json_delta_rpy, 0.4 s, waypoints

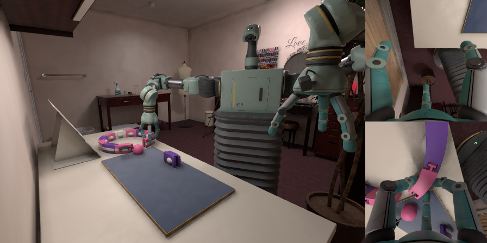R 208 -503 48, 1 -6 -100, -2 100 -6, 29, tips 0 -28 147, 16 11 144, -17 11 144. L 547 144 232, 0 0 -100, 0 -100 0, 142, tips 0 82 147, 71 -41 147, -71 -41 147. Base. Camera 1026 6 356, -91 -35 -22, -35 94 -2

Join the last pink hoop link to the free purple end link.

{"right": {"position": {"x": 1.2, "y": 2.5, "z": -3.6}, "rotation": {"roll": 0.1, "pitch": 0.1, "yaw": -1.2}, "grip": 0.09, "thumb": {"thumb_x": 0.0, "thumb_y": 18.9, "thumb_z": -8.0}, "index": {"index_x": -0.1, "index_y": -12.0, "index_z": -3.0}, "middle": {"middle_x": 0.8, "middle_y": -12.1, "middle_z": -3.2}}, "left": {"position": {"x": -0.1, "y": 0.0, "z": 0.0}, "rotation": {"roll": -0.1, "pitch": -0.1, "yaw": 0.0}}, "base": {"forward": -0.1, "left": 0.0, "turn_left": 0.0}}
